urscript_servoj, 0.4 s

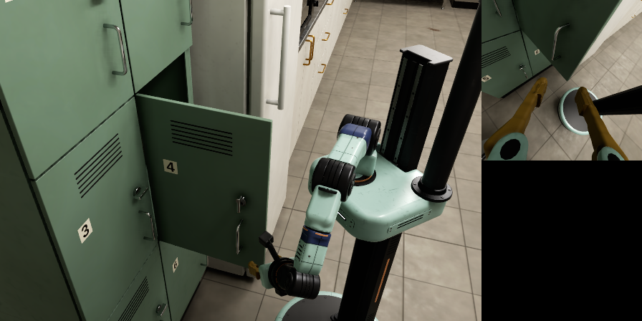R joints -37 76 70 147 -77 -23, 319 44 813, -12 -76 -64, -99 16 0, 50. Torso joints 722. Camera 676 606 1597, -37 -72 -58, -89 45 0
servoj([-0.6425, 1.3256, 1.2227, 2.5581, -1.3492, -0.4099])
rq_move(127)
set_torso([0.722])

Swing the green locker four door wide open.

servoj([-0.6469, 1.3185, 1.2311, 2.5684, -1.3477, -0.4108])
